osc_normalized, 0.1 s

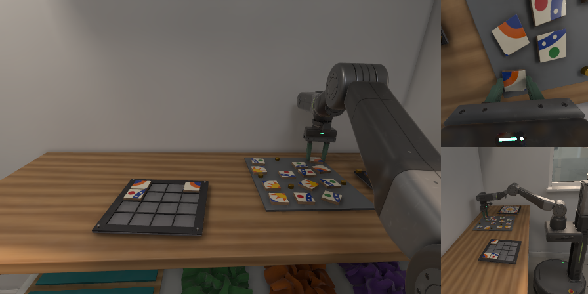R 800 -172 26, 0 0 -100, 16 99 0, 47. Base. Camera -71 276 387, 94 -7 -34, -6 -100 3

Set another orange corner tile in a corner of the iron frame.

[-0.010, 0.014, 0.050, 0.000, 0.000, 0.000, 0.31, 0.000, 0.000, 0.000]
